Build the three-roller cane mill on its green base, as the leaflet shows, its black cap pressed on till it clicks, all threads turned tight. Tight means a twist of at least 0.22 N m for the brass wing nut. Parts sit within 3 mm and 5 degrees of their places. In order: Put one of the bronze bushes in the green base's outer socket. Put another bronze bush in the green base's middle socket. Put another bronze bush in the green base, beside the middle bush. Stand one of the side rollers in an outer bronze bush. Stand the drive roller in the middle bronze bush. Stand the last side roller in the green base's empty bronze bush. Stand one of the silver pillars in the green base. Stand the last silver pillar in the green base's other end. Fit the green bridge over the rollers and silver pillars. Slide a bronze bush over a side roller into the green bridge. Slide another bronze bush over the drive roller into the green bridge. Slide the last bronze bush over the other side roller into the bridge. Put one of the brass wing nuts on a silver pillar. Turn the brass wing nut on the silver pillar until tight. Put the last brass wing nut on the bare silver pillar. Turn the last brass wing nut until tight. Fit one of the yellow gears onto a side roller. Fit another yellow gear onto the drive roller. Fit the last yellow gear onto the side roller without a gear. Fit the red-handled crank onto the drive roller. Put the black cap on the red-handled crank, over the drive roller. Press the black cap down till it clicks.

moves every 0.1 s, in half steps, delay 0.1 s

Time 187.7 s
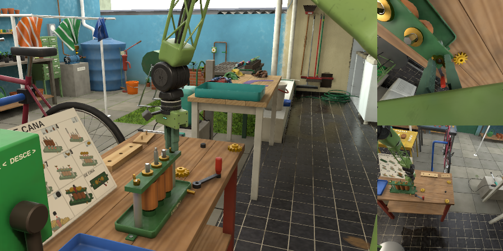C517 R488600497501600501447500585021e527433465

R500500500500584500500
R500500500501584502500
R500500500501582502500
R500500500500582500500
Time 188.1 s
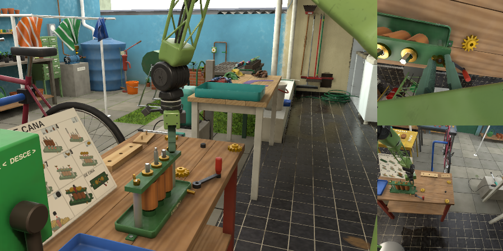C517 R488600497500600501507499600021e527433465

R500500500500584500500
R500500500500584500500
R500500500500584500500
R500500500500564500500
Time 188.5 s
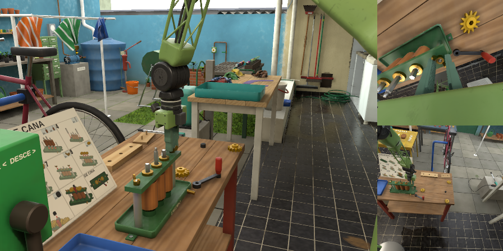C517 R488600497501600500564499577023e527433465

R500502500500532500500
R500502500500510500495
hold
hold
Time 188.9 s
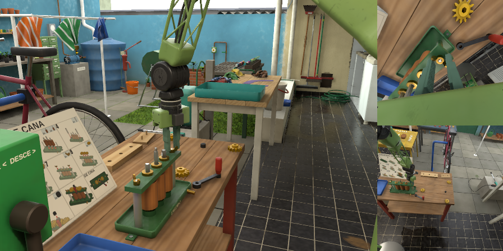C517 R488600497501600500578499562025e527433465

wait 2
R500502500500488500509
R500498500500474500500
R500484500500478500500
R501468502
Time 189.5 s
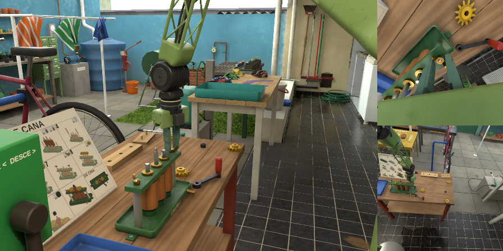C517 R488599497501600500570499572024e528432465

R502452506
R502446513500498500500
R504462524500488500500
R507490536500476500522
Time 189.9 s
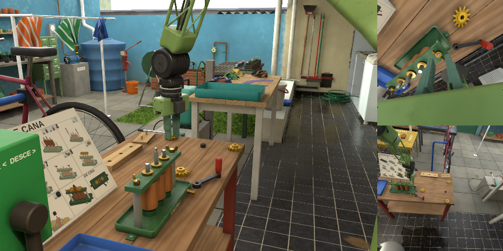C517 R488589500500600500566499575024e533426463

R508520548500468500500
R512534554500464500500
R513542559500464500500
R511546557500464500500
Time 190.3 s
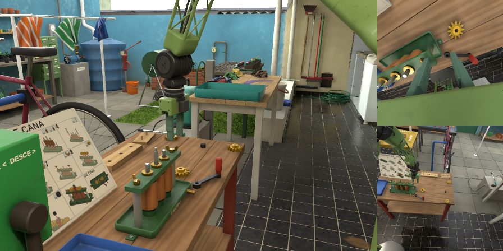C517 R490595511500600500545500589046e533432472

R511548553500464500500
R509552547500464500500
R509558539500470500500
R507564536500478500500
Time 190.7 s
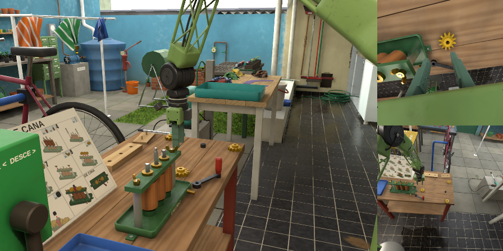C517 R493606521501600500521500598046e532442482

R506574527500488500500
R503578519
R502562511
R502538503
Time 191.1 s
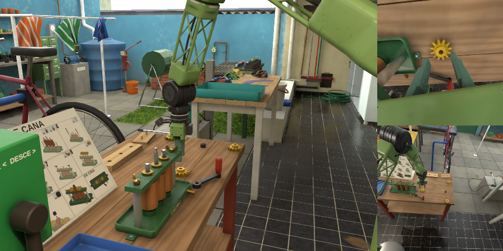C517 R493622526501600499516500599046e528455490

R502516499
hold
hold
hold
hold
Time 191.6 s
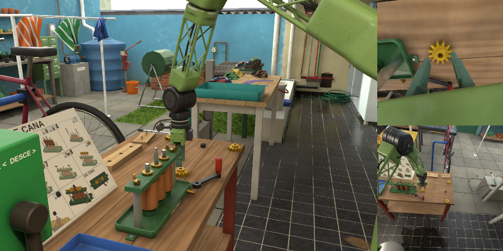C517 R494624526501600500516500599046e528456490

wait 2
R500516500
R503530501
R503534501
R502528499
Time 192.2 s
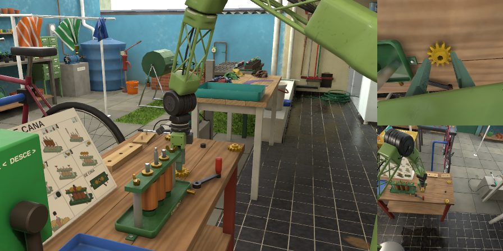C517 R494629526501600500516500599046e526460492

R500518500
hold
hold
R500498500501498502460
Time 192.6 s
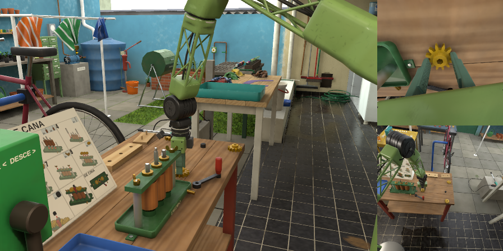C517 R494631526501600500516500599046e526462493

R500500500500498500460
R500500500500500500460
R499500498500500500466
hold
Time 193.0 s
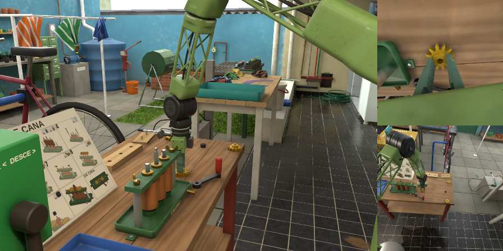C517 R494631526500600500515500599026e526462493

R500500500
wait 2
R500484500
R500466500
R499434496
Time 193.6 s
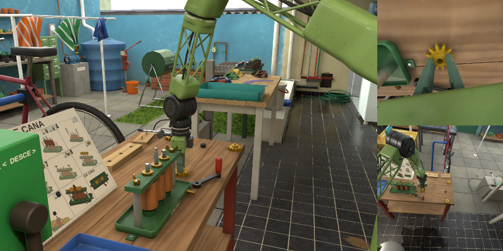C517 R494629526500600500515500599026e527459492

R495410489
R492398477
R488400467
R484408453
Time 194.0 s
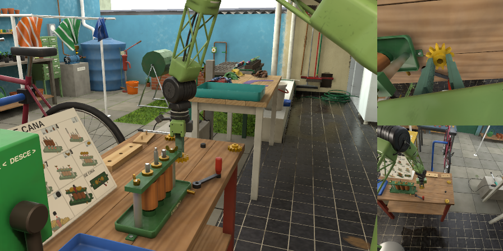C517 R493610522500600500515500599026e532443482

R479416439500498500500
R473428427
R470440419499496498500
R468454411
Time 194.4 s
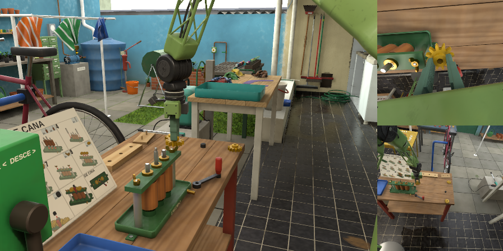C517 R488593509500600501514499599026e532429467

R467462407500496500500
R465468403
R465470403500496500500
R467472402
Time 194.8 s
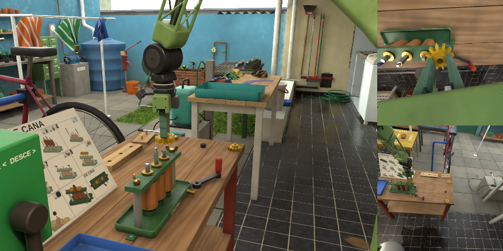C517 R481585488500600501511499599026e529422452

R465472403498498501500
R466470405498496501500
R468474408
R474478424500498500500
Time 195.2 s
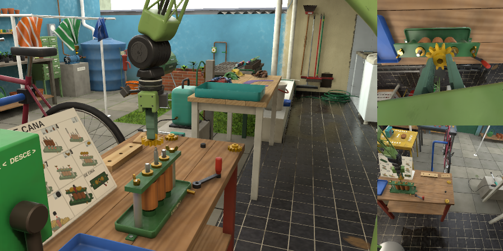C517 R473579467500600500509499600026e527417437

R480486444500498500500
R488502467
R495512484
R498510494
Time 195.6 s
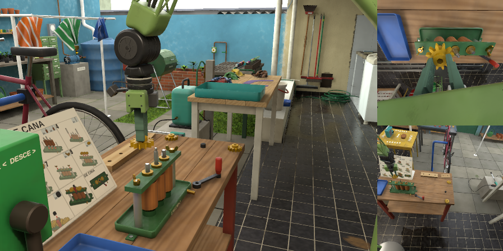C517 R470578456500600501508499600026e524416431

hold
hold
hold
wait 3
R507514500
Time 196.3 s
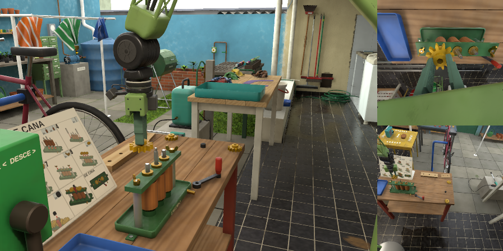C517 R469579456500600500508500600026e524417431

R512530499
R516542499
R515544497
R512536497
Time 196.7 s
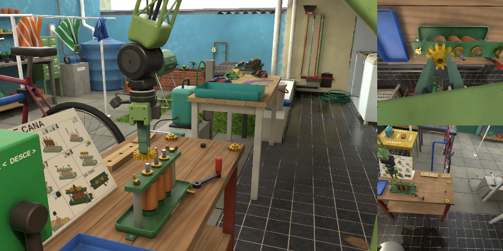C517 R473587456500600500508499600026e520421434

R504526499
R500520500
R500522500
R500522500
